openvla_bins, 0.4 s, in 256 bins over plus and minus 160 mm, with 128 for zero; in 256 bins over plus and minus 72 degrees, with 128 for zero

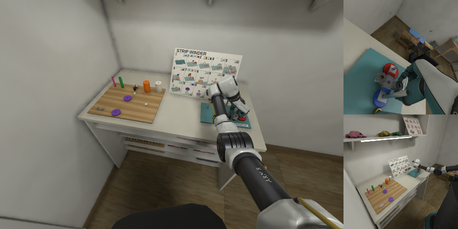R 364 6 753, -1 69 73, 96 20 -18, 12, tips 14 28 124, 15 65 125, 7 44 63, -10 41 57, -22 41 51. Base. Head -8 43. Camera 598, 1 -69 -72

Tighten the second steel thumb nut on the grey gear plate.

128 126 126 129 86 85 41 129 125 128 128 130 128 128 128 128 128 128 128 128 128 128 128 128 128 128 128
